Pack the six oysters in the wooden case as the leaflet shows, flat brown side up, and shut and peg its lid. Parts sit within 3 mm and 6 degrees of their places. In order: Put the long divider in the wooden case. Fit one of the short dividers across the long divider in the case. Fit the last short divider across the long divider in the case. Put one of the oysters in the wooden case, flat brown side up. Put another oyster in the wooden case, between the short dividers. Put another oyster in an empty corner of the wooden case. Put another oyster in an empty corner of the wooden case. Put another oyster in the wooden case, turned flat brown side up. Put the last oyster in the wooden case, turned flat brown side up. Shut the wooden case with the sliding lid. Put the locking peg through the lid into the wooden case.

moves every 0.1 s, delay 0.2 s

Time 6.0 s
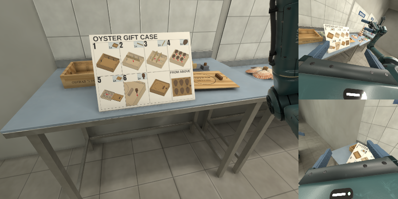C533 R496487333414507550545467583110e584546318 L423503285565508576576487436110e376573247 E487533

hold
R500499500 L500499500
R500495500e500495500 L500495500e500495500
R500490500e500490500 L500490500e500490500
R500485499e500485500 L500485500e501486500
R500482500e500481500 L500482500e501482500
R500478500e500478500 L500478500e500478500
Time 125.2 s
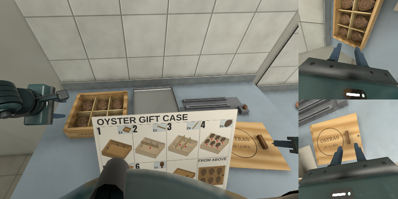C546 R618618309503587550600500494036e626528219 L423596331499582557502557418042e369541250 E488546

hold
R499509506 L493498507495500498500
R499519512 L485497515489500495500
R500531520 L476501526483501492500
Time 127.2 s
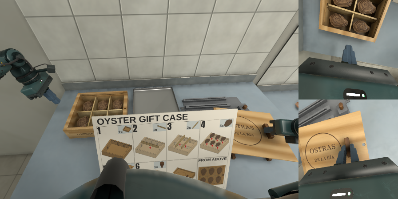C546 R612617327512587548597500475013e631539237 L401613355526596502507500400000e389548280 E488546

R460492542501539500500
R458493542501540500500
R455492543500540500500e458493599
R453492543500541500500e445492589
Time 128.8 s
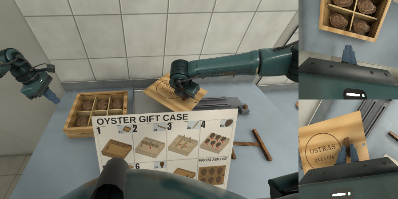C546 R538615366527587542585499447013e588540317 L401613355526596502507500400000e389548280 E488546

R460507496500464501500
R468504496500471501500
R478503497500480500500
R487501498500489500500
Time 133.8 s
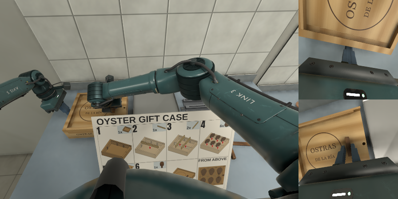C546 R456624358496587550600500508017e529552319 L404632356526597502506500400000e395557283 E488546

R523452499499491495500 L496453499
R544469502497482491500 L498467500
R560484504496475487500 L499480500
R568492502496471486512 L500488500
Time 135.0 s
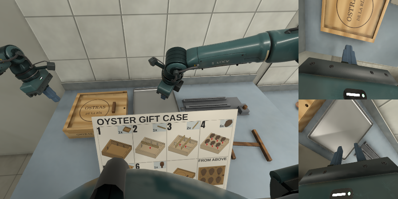C546 R525604358497593536539468586036e593529314 L401610355526597502506500400000e389547280 E488546

R573509501496470484500
R572511501496470484500
R572513501497469484500
R571514501497470485500
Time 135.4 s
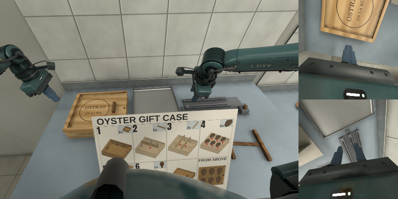C546 R555607358504595532492469595036e611530300 L401610355526597502506500400000e389547280 E488546

R572515501496470485500
R572516501496470485500e522516469
R572518501497470485500
R570519501497470485500
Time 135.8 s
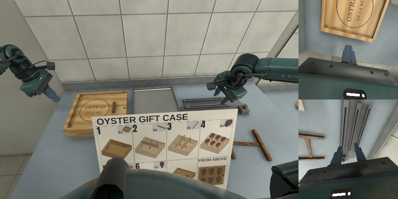C546 R585614359510595530447480582036e622536285 L401610355526597502506500400000e389547280 E488546

R562518501497473486500
R553516501497478488500
R535511501498485492500
R520506501499491496500
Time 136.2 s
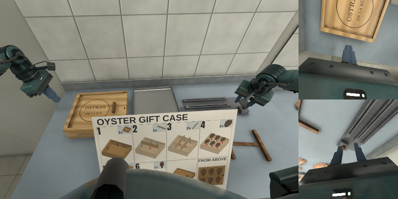C546 R612622359517593532418496556036e626540277 L401611355526597502506500400000e389547280 E488546

R510503500500495498500
hold
R501501500
R500500501
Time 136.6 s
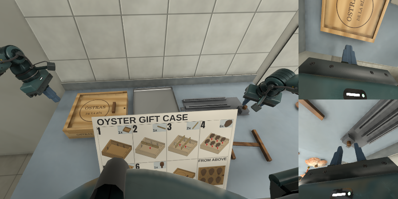C546 R618623359518593533413500549036e627540276 L401611355526597502506500400000e389547280 E488546

hold
hold
hold
R502505505
R505511510500500499500
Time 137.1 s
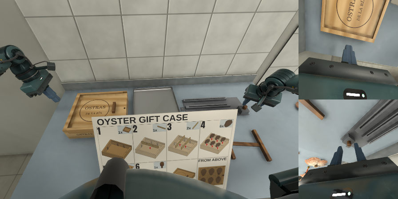C546 R618624360518593533413500549036e626540276 L401610355526597502506500400000e389547280 E488546

R507518514
R507521515
R506520512
R504515507501500500500
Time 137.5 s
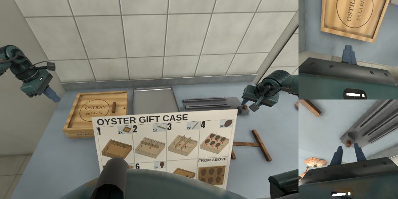C546 R620629364519593532413500549036e623541283 L401610355526597502506500400000e389547280 E488546

R503509503
R501504502500500500464
R500501501
hold
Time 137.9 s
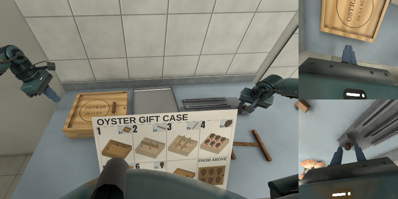C546 R621635367518593533413500549036e621542287 L401610355526597502506500400000e389547280 E488546

hold
R500500500
hold
R500498500
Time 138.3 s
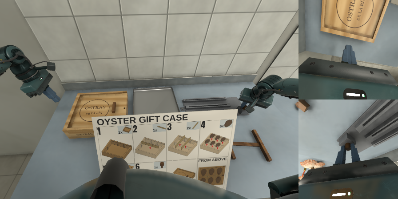C546 R621635367518593533413500549016e621542287 L401610355526597502506500400000e389547280 E488546

R500487500
R498473500
R488462499500497500500
R474459499500494500500
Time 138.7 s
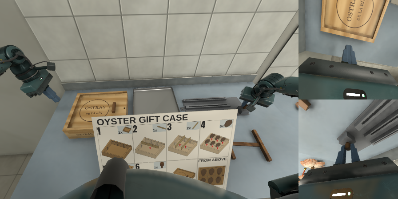C546 R621629367518593533413500549016e622541284 L401611355526597502506500400000e389547280 E488546

R455467499500490500500
R438476499500487500500
R430484498500485500500
R430487498500485500500e489493518
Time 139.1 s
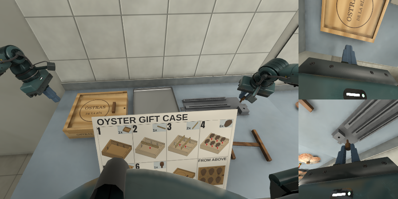C546 R604615367514592535407500537016e624539282 L401610355526597502506500400000e389547280 E488546

R429488498500484500500e486491523
R430489498499485500500e483492526
R428492497499484500500e478493530
R429494497500485501500e473493532
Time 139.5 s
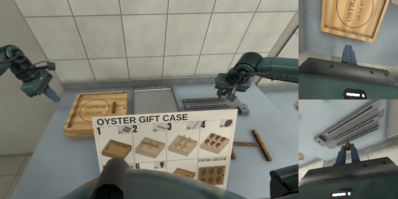C546 R574609366506592538401501515016e618535291 L401610355526597502506500400000e389547280 E488546

R429495498500485501500 Le500496500
R430496498500485500500
R430498498500484500500
R431501497500484500500
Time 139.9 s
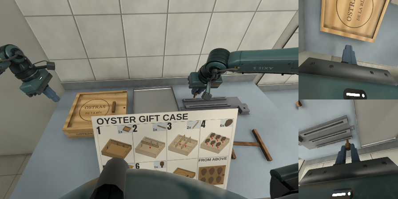C546 R544607364498593538400501493016e605532305 L401610355526597502506500400000e389546280 E488546

R430502497500485501500
R430504497500485501500
R429506496500484500500
R429507496500484500500
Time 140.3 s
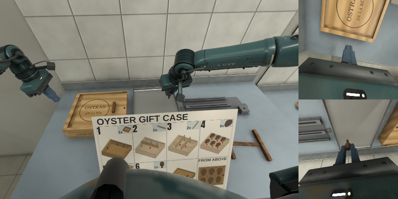C546 R514608363489593536404500471016e587533317 L401610355526597502506500400000e389546280 E488546

R429509497500485501500
R432510497500485501500
R440510497501487500500
R453509498501489500500e460507502
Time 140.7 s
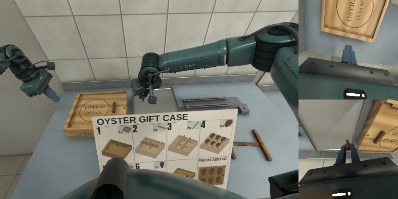C546 R485612361482593532413500450016e564537324 L401610355526597502506500400000e389546280 E488546

R468506499500493501500
R482503499500496501500 L500500500
R493502500
R497501500500499500500
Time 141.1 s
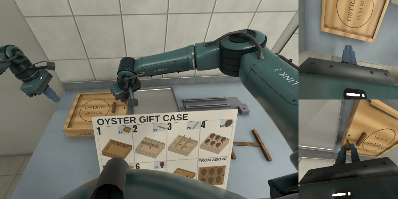C546 R470615361478593530420500441016e551540325 L401610355526597502506500400000e390546280 E488546

hold
hold
hold
R500507500499500500500
R499513500498500499500
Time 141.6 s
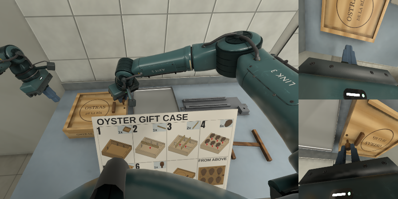C546 R469615360477593530420500440016e550540324 L401610355526597502506500400000e389546280 E488546

R499512500
R500506500
R500503500
hold
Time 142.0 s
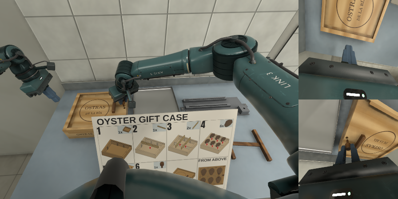C546 R469619361478593528420500440016e549543324 L401610355526597502506500400000e390546280 E488546

hold
hold
R500501499499500500500
R501503499
R501505500
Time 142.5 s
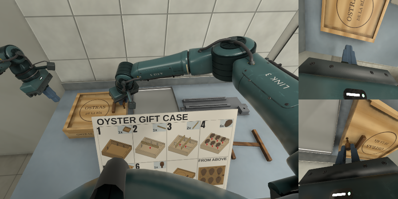C546 R469620361478594528420499440016e549543324 L401610355526597502506500400000e389546280 E488546

R501506500
R500506500
R500505500
R500505500
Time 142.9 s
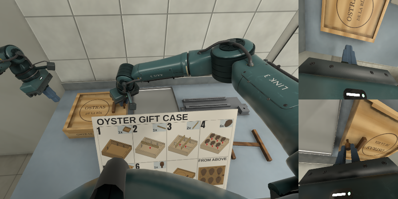C546 R469622360478594527420499440016e548545324 L401610355526597502506500400000e389546280 E488546

R500508500
R500509500499500500500
R500509500
R500509500
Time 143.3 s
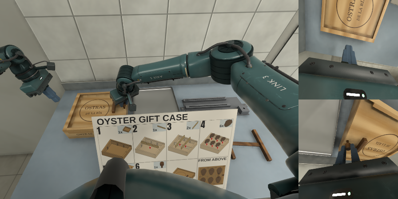C546 R469623361478594528420499440016e548546324 L401610356526597502506500400000e389546280 E488546

R500509500
R500509500
R500509500
R500508500
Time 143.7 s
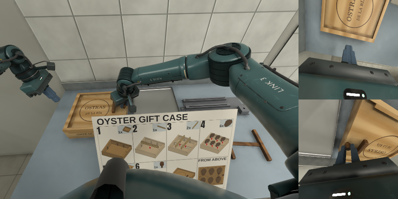C546 R469626361478594527420499440015e548547324 L401610356526597502506500400000e389546280 E488546

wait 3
R500505500
R500506500
R500505500
R500503500
R500502500
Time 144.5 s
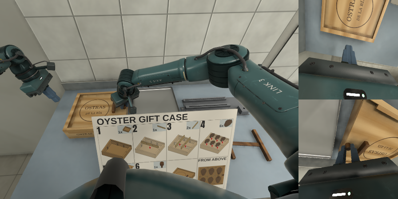C546 R468627361478594527420499440015e547548324 L401610356526597502506500400000e389546281 E488546

R500500500
hold
R500500500500500500515
hold
hold
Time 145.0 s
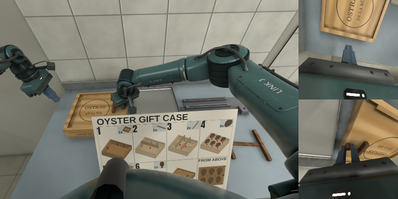C546 R469627360478594527420499440016e547548324 L401610355526597502506500400000e389546280 E488546

hold
R500498500
R501489498
R502480497
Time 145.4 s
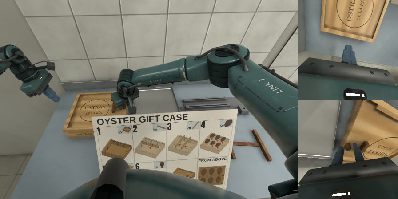C546 R469627360478594527420499440030e547547324 L401610355526597502506500400000e389546280 E488546

R503478497
R502482497
R501488499
R501495499
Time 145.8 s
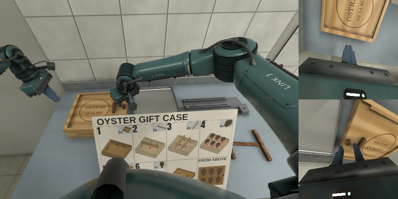C546 R469618359478594527420499440030e550543324 L401610355526597502506500400000e389546280 E488546

hold
R500499500
hold
hold
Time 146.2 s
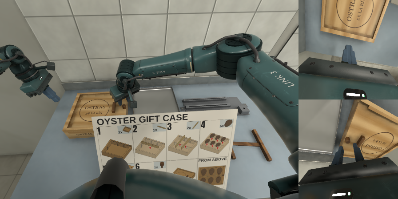C546 R470617359478594527420499440030e551542324 L401610355526597502506500400000e389546280 E488546

hold
R503490496 L503494490
R507477491 L507486478
R511460484 L512476464
R515452480 L516471455
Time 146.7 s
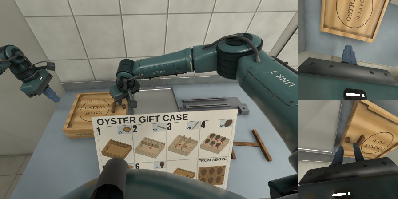C546 R471614358478594527420499440030e553539324 L402609353526597502506500400000e385544275 E488546

R514456482 L515473458
R510468487 L511480468
R506481493 L507488481
R503489496 L504494490
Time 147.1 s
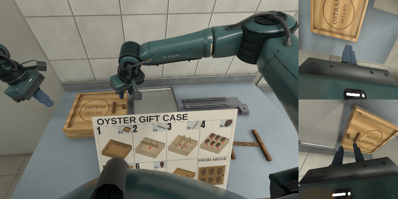C546 R476597351478594528420499440030e561529324 L408598336525597502506501400000e374539262 E488546

L502497495
R500498499500500500530 L500499498499500499540
L500500499499500499540
L500500500500500500540
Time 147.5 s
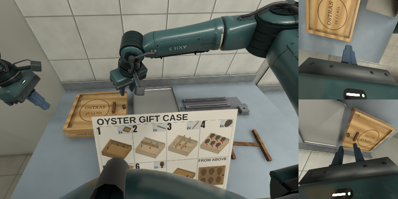C546 R477592349478594527420499440031e563527323 L409595332525597502506500400000e373539259 E488546

L500500500500500500540
L500500500500500500540
R500500500 L500500500500500500533
hold
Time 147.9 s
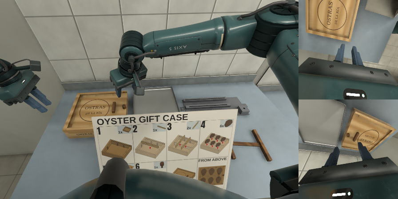C546 R477592349478594527420499440060e563527323 L409595332526597501506500400032e373539259 E488546

L500500500
hold
hold
hold
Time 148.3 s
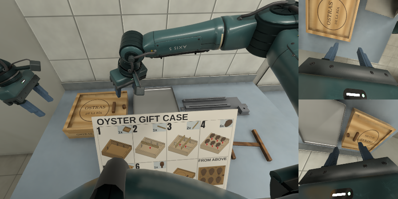C546 R477592349478594527420499440060e563527323 L409595332526597502506500400060e373539259 E488546

hold
hold
hold
hold
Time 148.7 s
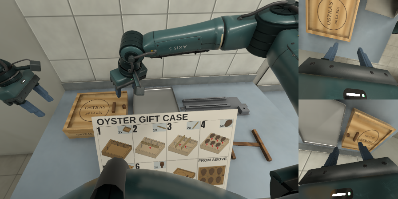C546 R477592349478594527420499440060e563527323 L409595332526597502506500400060e373539259 E488546

hold
hold
hold
hold
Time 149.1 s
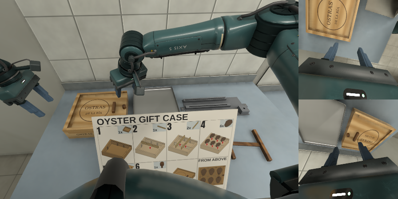C546 R477592349478594527420499440060e563527323 L409595332526597502506500400060e373539259 E488546

done
